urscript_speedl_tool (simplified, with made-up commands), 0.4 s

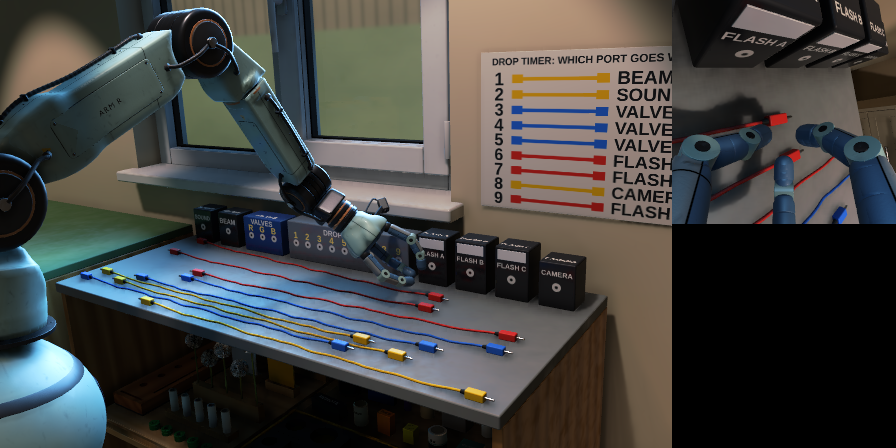R 117 427 1189, 75 65 -14, 15 -38 -91, 25, tips 0 -21 147, 18 10 147, -18 10 147. Base. Camera 484, -2 27 96, 100 6 0

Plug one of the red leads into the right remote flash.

speedl(in_tool([0.011, 0.002, 0.032, 0.00, 0.00, 0.00]), a=5)
rq_move(210)
set_thumb([0.000, 0.000, 0.000])
set_index([0.000, 0.000, 0.000])
set_middle([0.000, 0.000, 0.000])
set_base([0.000, 0.000, 0.000])
